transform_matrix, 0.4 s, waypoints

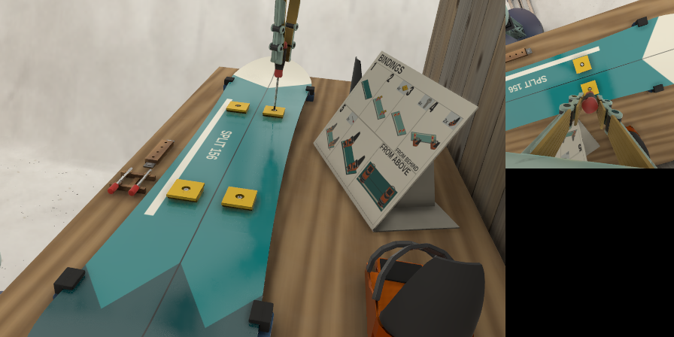R 537 -746 183, 1 3 -100, 89 -46 -1, 32. Base. Camera -765 -834 483, 88 10 -46, 14 -99 7
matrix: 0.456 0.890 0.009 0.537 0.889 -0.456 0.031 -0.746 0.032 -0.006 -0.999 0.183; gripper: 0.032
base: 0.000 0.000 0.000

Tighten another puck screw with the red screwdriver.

matrix: 0.912 0.410 0.027 0.534 0.409 -0.912 0.024 -0.743 0.035 -0.011 -0.999 0.181; gripper: 0.024
